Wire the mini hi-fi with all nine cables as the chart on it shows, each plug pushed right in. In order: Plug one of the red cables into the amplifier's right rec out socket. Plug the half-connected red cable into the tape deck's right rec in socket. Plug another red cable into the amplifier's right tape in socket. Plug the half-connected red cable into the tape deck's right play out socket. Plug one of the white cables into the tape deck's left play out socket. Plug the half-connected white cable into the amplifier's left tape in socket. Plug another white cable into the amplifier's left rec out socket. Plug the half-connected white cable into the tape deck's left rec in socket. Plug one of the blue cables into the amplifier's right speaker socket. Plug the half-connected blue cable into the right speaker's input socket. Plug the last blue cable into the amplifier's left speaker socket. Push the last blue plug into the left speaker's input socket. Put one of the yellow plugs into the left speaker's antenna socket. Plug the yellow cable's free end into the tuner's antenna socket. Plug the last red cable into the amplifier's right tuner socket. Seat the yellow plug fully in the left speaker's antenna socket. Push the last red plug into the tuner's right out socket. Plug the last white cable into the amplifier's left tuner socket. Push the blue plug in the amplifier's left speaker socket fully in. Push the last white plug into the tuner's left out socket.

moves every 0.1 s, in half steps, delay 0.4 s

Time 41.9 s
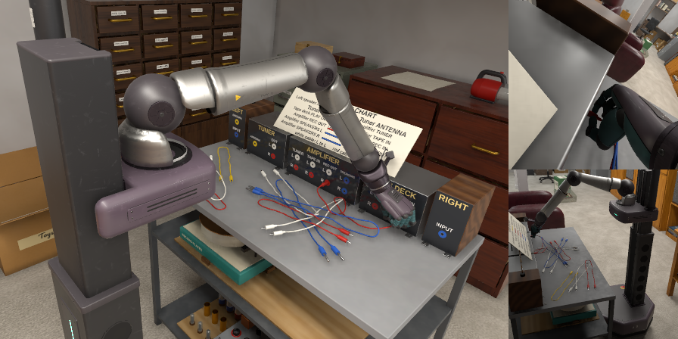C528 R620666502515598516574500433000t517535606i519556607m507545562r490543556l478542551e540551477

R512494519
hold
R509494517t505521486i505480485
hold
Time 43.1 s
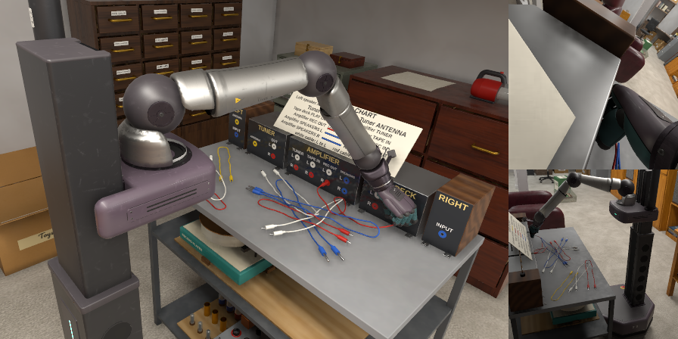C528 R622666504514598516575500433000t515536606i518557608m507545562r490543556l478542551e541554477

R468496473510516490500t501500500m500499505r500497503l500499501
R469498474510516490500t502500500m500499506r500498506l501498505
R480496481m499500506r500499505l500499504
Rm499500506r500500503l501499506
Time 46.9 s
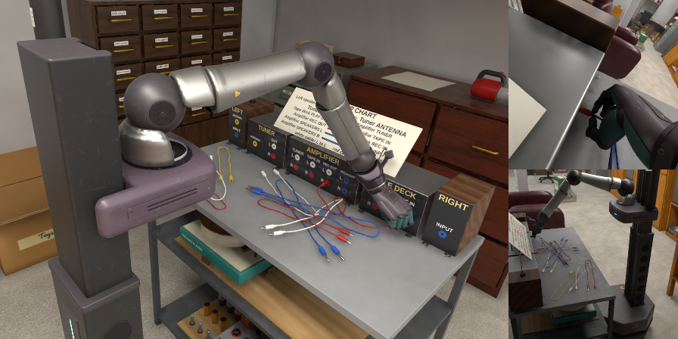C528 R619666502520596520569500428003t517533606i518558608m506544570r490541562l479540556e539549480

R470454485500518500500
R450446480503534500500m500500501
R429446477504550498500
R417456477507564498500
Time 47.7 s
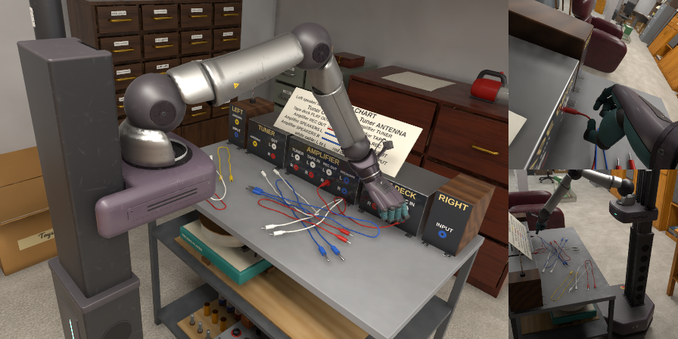C528 R613658498524596518557501418010t518529606i517565608m506543574r490541566l478539559e536540480

R409492486504580496500
R409498489505580494500
R409504492505578494500
R412512497505576491500
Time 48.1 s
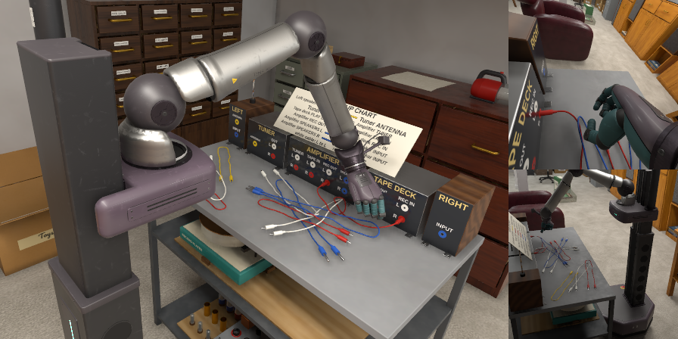C528 R598653495532594509515505401010t518529606i517565608m506543574r490541566l478539559e533534482

R417520501505570489500
R429528505505558489500
R444534505504546490500
R462532503503532494500
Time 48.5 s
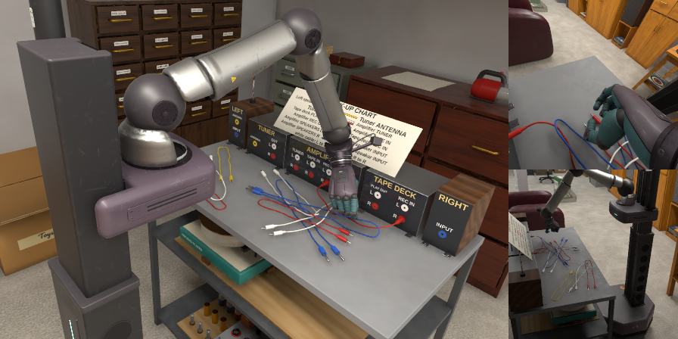C528 R585652493536593499478508403010t518529606i517565608m506543574r490541566l478539559e531533485

R477528501501520496500
R489518500
hold
hold
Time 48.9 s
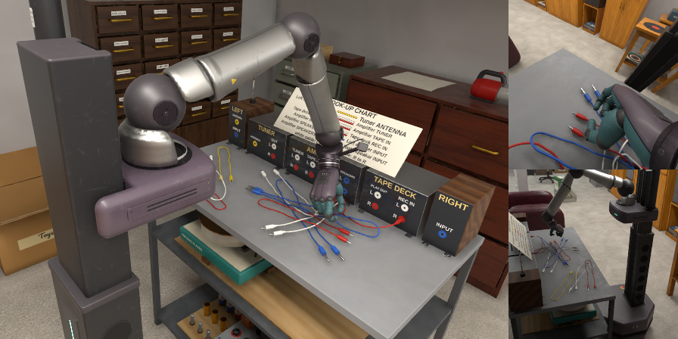C528 R573657493540591488445513417010t518529606i517565608m506543574r490541566l478539559e531536487

hold
hold
R507508493503498506500
R514518485507498510500
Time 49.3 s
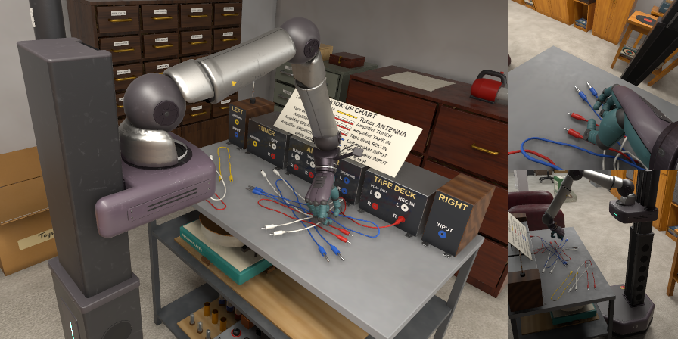C528 R571660493540590486440514421010t518529606i517565608m506543574r490541566l478539559e531539488

R526536475512498517500
R533552471515498519500
R530558474513498518500e544558448
R521558481510500512500e536560459
R511544488
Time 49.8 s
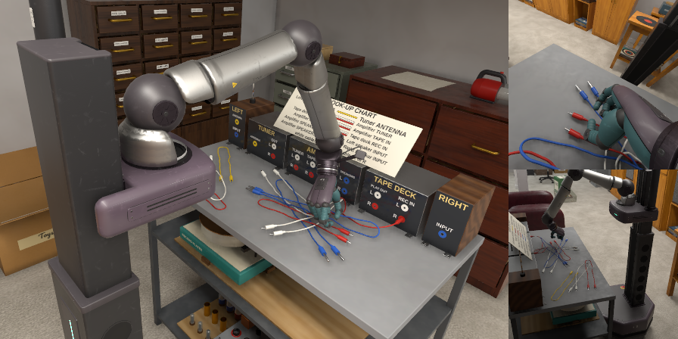C528 R572662492538592487440514421010t518529606i517565608m506543574r490541566l478539559e532540487

R505530494
R501516499
hold
hold
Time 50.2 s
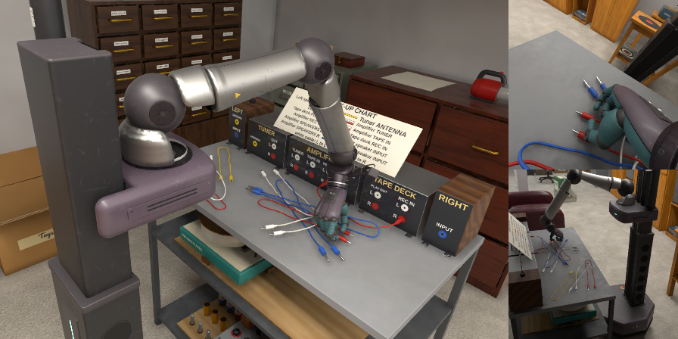C528 R576671489529596494439513422010t518529606i517565608m506543574r490541566l478539559e539547479

hold
hold
R499506499t500505501i500496501
R499508499
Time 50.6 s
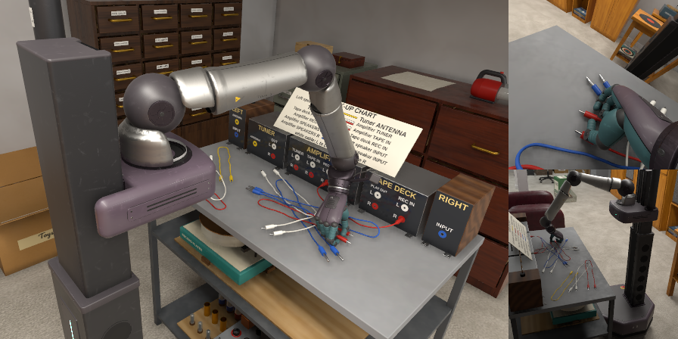C528 R577673488529596494439514422010t518529606i518564607m506543574r490541566l478539559e540551478

Rt500504500i501496501
Rt500503499i501495500
Rt499502500
Rt499498500i500496500
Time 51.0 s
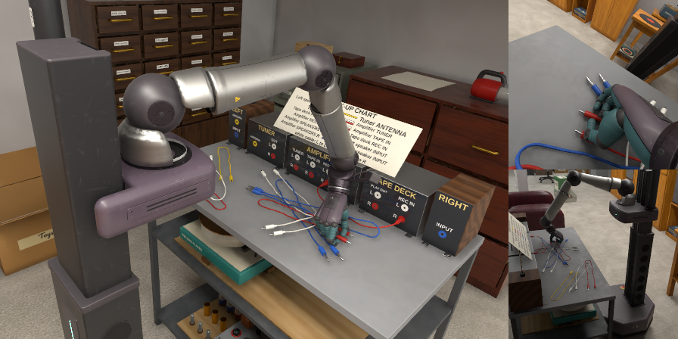C528 R577673489529596495439514422007t518531607i518562607m506543574r490541566l478539559e540551478

Rt500502498i500498499
Rt501509495i501493496m500500497r500500498l501500498
Rt502516492i503488493r500500497
Rt502515492i503487492m500500497r500500497l501500497
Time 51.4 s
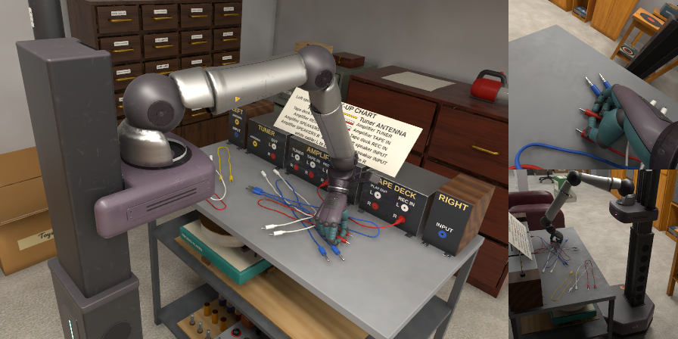C528 R577674489529596495439514422002t518533607i519557607m506544574r490541566l478539559e540551478

R499500501t502515492i503486492m500500497r500500497
R499494501m500500497r500500497l501500498
R499486501m500500497r500500497l500500498
R497478503501498499500m500500497r500500497l500500498
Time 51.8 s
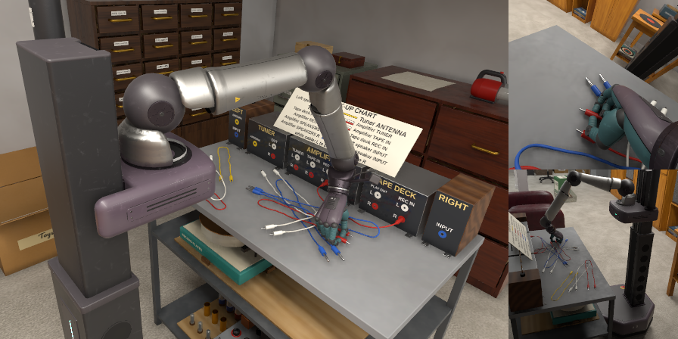C528 R577674488528596494439513422000t518535605i519556606m507544572r490541563l479539558e540551478

R495458509500492500500t500511495i502489494m500500497l500500498
R486440520500484500500t500506498i501493497m500500497r500501497l500501498
R476426546499468501500t500505498m500500497l500501498
R464424570496454502500
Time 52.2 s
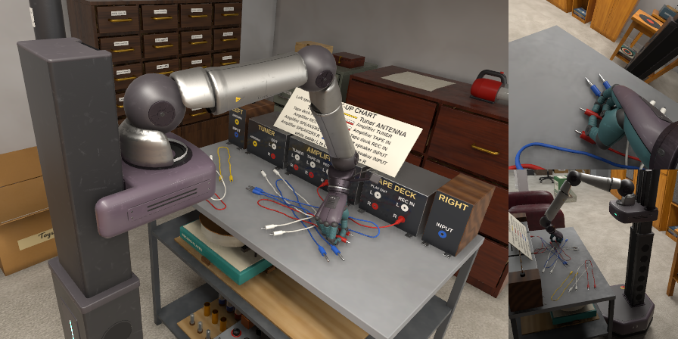C528 R577673489528596494439513422000t518536605i519556607m507544568r490540560l479539555e540551478

R455432589494442503500t501506497m500501498r499501499l500501499
R451446599493434502500
R448458605493430502500e444466565
R447468609493428502500
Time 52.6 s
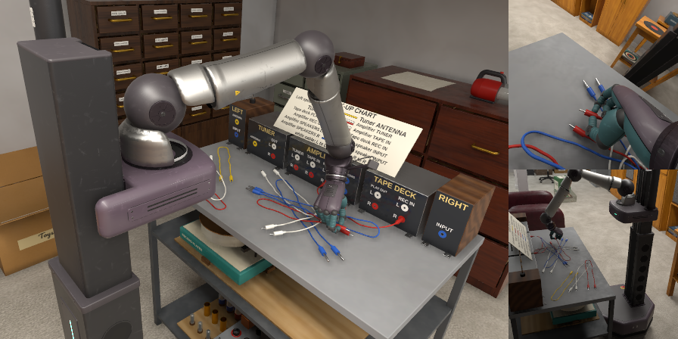C528 R576666492529596497445513417000t518535606i519556608m507544564r490541557l479540552e538543478

R447478609493428502500
R447488609493428499500
R447498609493428499500
R447506609494428497500
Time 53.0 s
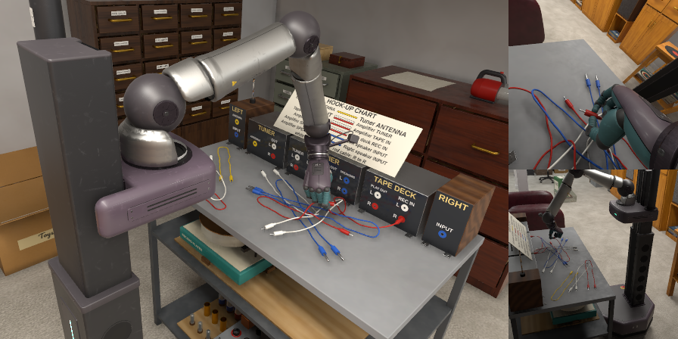C528 R567656509527596504481509402000t518535606i519556608m507545562r490542556l478541551e531535487

R448516611494428497500
R454524610494430497500
R465534613494434497500
R481542608496442496500
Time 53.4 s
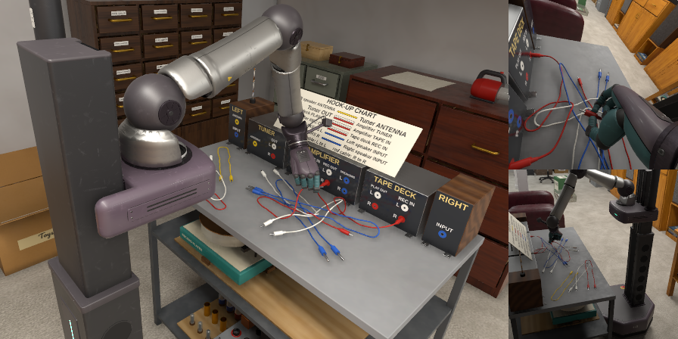C528 R559654527524596510520505402000t518535606i519556608m507545562r490542556l478541551e522533497

R499546595497456497500t501507497i502492495r500501499
R512544575500470497500t501509496i502491494
R517536552501482499500t501510495i502489493l500501500e489554523
R517524532t502512494i502488492
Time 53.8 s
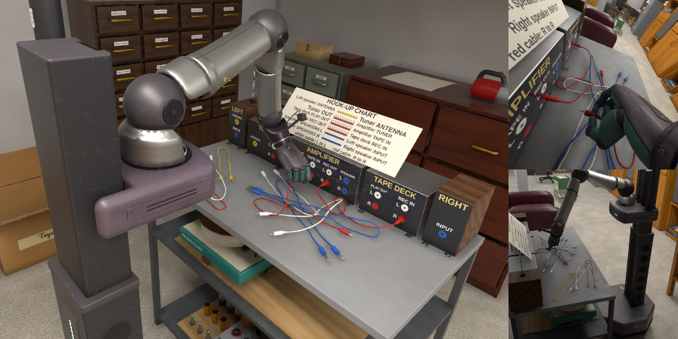C528 R552658545520597515555502417000t518535606i519556608m507545562r490542556l478541551e515537505

R510514515i501489493
Rt502506497i499493496l500500499
R503500500500500500500i500494496r500501500
Rt501506497
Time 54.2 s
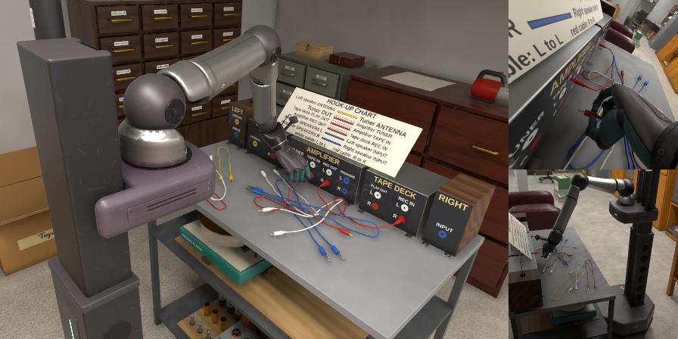C528 R553665558519597518568500427000t518535606i521556607m507545562r490543556l478542551e512547511

Rl501500500
hold
hold
hold
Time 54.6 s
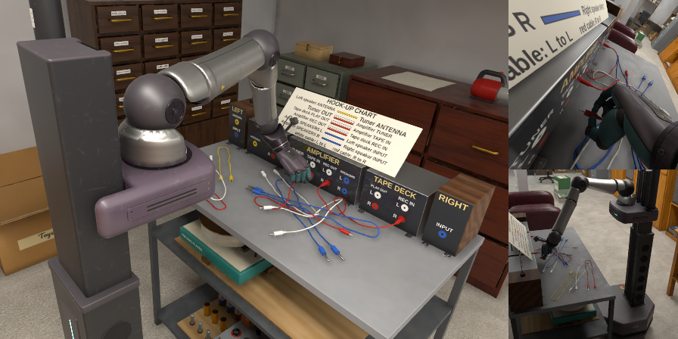C528 R555666559519597518569500428001t518535606i519556607m507545562r490543556l478542550e511550512

R501500496
hold
hold
R509498503501502499500
